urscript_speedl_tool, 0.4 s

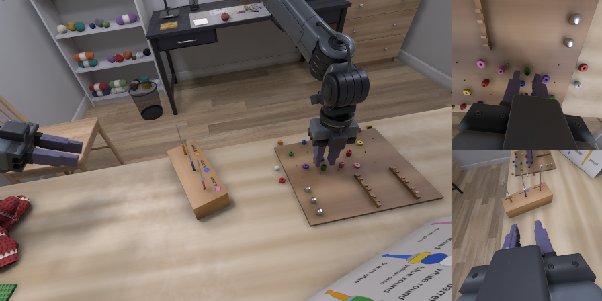R -360 321 348, 83 52 19, 22 0 -98, 30. L 210 471 415, 0 100 0, -100 0 -1, 26. Base. Camera 512, -7 70 71, 99 10 0

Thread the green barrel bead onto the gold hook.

speedl(in_tool([0.000, 0.000, 0.000, 0.00, 0.00, 0.00]), a=5) # right
rq_move(172) # right
speedl(in_tool([0.000, -0.001, 0.036, 0.00, 0.00, 0.02]), a=5) # left
rq_move(186) # left
set_base([0.000, 0.000, 0.000])
